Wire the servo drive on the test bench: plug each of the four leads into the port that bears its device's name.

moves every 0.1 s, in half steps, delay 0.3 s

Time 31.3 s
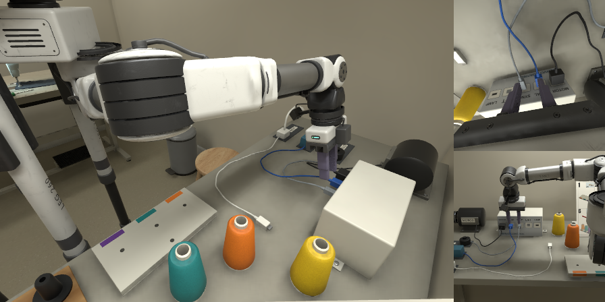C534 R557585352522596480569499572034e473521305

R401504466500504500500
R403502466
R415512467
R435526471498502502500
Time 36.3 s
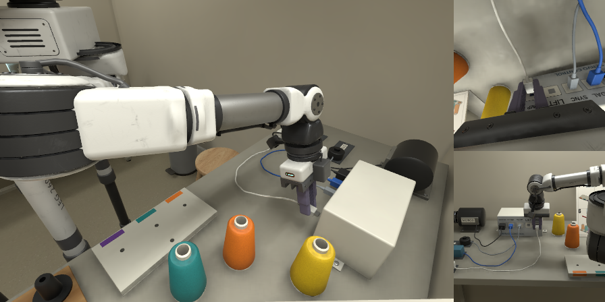C534 R546593333522595479569500573017e458524297

R506500494
R508500494
R510498492
R512500490
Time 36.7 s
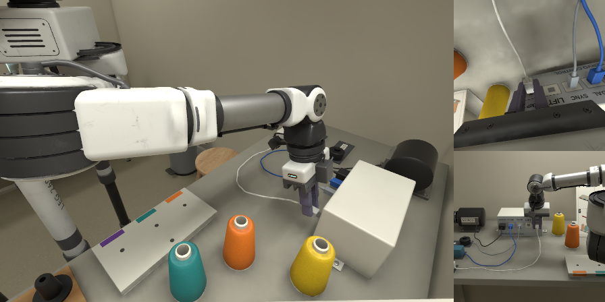C534 R547593332522595480568500573017e458525297

R514500487
R514500487
R515500485
R515500485
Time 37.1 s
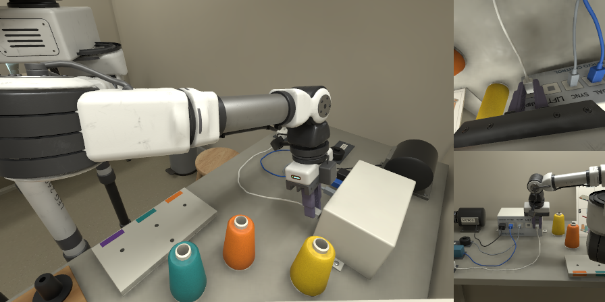C534 R548593331521596480568500573017e459525297

R519500481
R521500479
R525500475
R502504498500500500500
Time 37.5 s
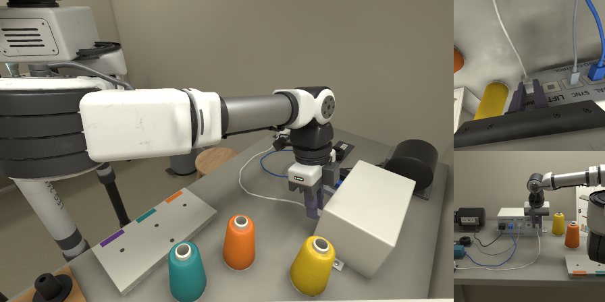C534 R549593330520596481568500573017e459525297

hold
hold
hold
hold
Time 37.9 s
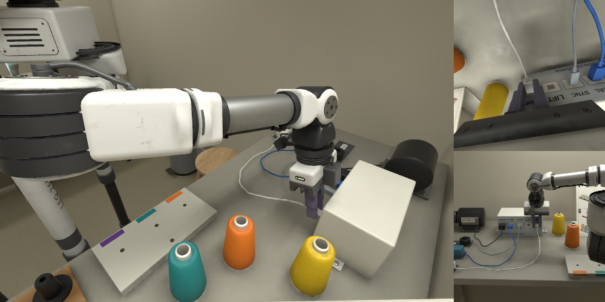C534 R548593330519596482568500573017e459525297

hold
hold
R500504498
R498504502
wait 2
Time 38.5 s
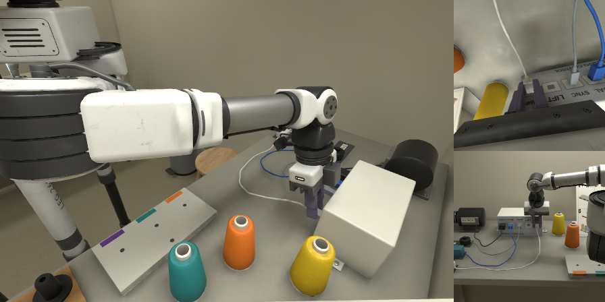C534 R548593330520596482568500573017e459525297

R500500500500500500500
hold
hold
hold
R500500500500500500510
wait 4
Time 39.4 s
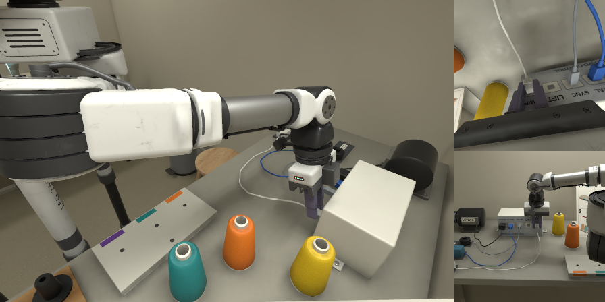C534 R548593330520596481568500573017e459525297

hold
R498498502
R496490504502500502500
R492478508502500504540
R489460514502500504540
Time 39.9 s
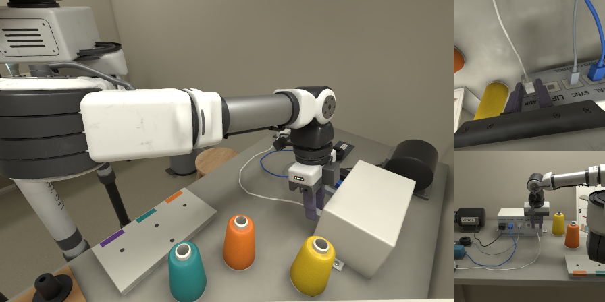C534 R548593331520596481568500573027e459525297

R487444527502498504540
R486436547502498502540
R487436567500500500540
R485438575500500500540e527488517
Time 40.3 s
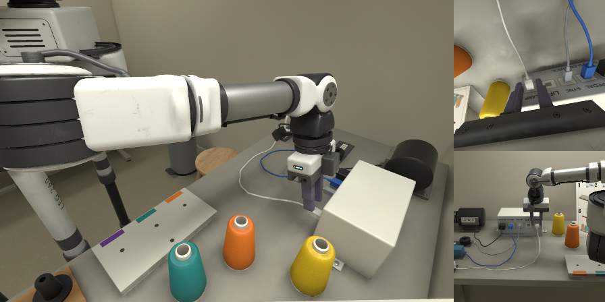C534 R546585334518597483568501574028e458521298

R487442571500500500533e531502515
R488452560
R490462546
R493474530
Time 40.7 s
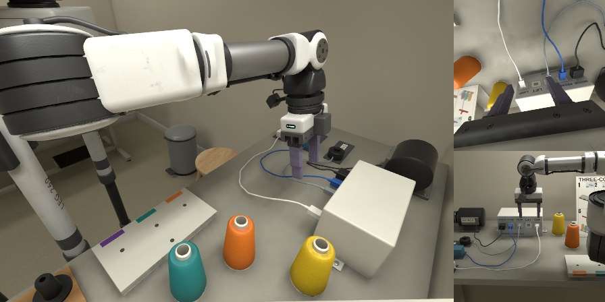C534 R543571350518597483568500574074e463517301

R497486518
R498494508
hold
hold
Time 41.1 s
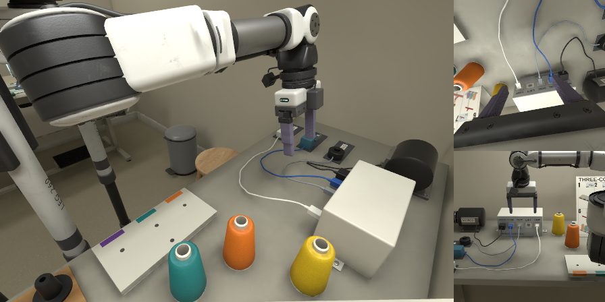C534 R542566357518597483568500574090e466514304

hold
hold
hold
hold
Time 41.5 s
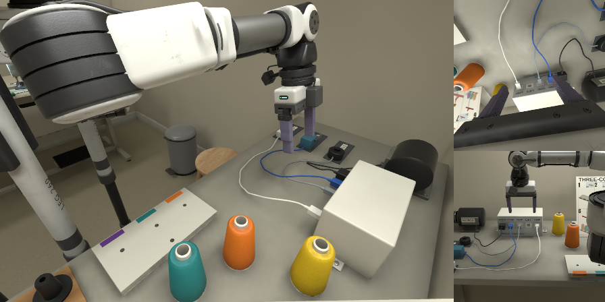C534 R542565357518597483568500574090e466514304

hold
hold
hold
hold
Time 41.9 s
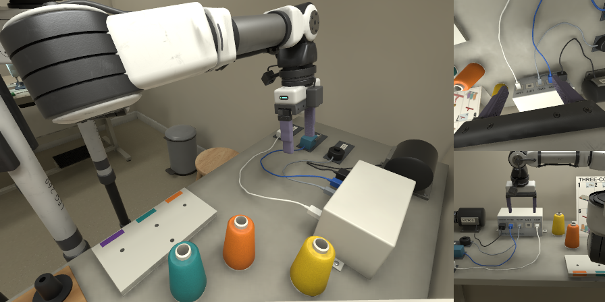C534 R542566357518597483568500574090e466514304

done
